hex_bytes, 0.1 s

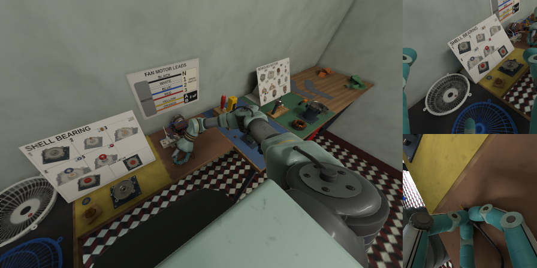R -140 665 398, -49 74 -46, 53 67 51, 4, tips 0 -9 141, 10 0 143, -10 0 143. L -568 302 -137, 2 25 97, 98 -21 3, 142, tips 0 82 147, 71 -41 147, -71 -41 147. Base. Head -33 48. Camera 677, 0 74 67, 100 0 0

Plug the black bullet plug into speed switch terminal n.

80579B78C7DC7FC7DDFEC800800800800800800800800800800800800800800800000800800800800800800800800800800800800800800
